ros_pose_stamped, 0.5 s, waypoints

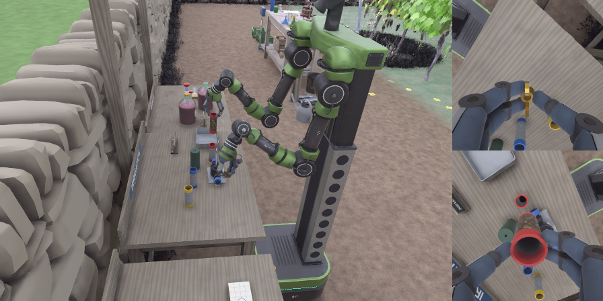R 512 -248 1167, 0 1 -100, -90 43 0, 33, tips 0 -25 145, 12 25 146, -12 25 146. L 482 203 1088, 0 0 -100, 84 54 0, 5, tips 0 14 144, 12 -9 146, -12 -8 146. Base. Camera 648 1375 2016, -11 -82 -56, -99 11 4
right_pose: {position: {x: 0.5120, y: -0.2481, z: 1.1666}, orientation: {x: -0.534, y: 0.846, z: 0.002, w: 0.002}}
right_gripper: {position: 0.0329}
right_thumb: {thumb_x: 0.0000, thumb_y: -0.0252, thumb_z: 0.1449}
right_index: {index_x: 0.0115, index_y: 0.0246, index_z: 0.1463}
right_middle: {middle_x: -0.0115, middle_y: 0.0251, middle_z: 0.1464}
left_pose: {position: {x: 0.4820, y: 0.2033, z: 1.0879}, orientation: {x: -0.479, y: -0.878, z: 0.001, w: 0.002}}
left_gripper: {position: 0.0049}
left_thumb: {thumb_x: 0.0000, thumb_y: 0.0136, thumb_z: 0.1441}
left_index: {index_x: 0.0115, index_y: -0.0092, index_z: 0.1457}
left_middle: {middle_x: -0.0115, middle_y: -0.0076, middle_z: 0.1458}
base: {forward: 0.0000, left: 0.0000, turn_left: 0.000}

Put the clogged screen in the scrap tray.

right_pose: {position: {x: 0.5296, y: -0.4380, z: 1.1551}, orientation: {x: -0.302, y: 0.953, z: -0.002, w: 0.000}}
right_gripper: {position: 0.0182}
right_thumb: {thumb_x: 0.0000, thumb_y: -0.0130, thumb_z: 0.1412}
right_index: {index_x: 0.0115, index_y: 0.0154, index_z: 0.1443}
right_middle: {middle_x: -0.0115, middle_y: 0.0143, middle_z: 0.1435}
left_pose: {position: {x: 0.4822, y: 0.2034, z: 1.0878}, orientation: {x: -0.479, y: -0.878, z: 0.001, w: 0.002}}
left_gripper: {position: 0.0000}
left_thumb: {thumb_x: 0.0000, thumb_y: 0.0027, thumb_z: 0.1393}
left_index: {index_x: 0.0115, index_y: 0.0043, index_z: 0.1391}
left_middle: {middle_x: -0.0115, middle_y: -0.0009, middle_z: 0.1429}
base: {forward: 0.0001, left: 0.0000, turn_left: 0.000}
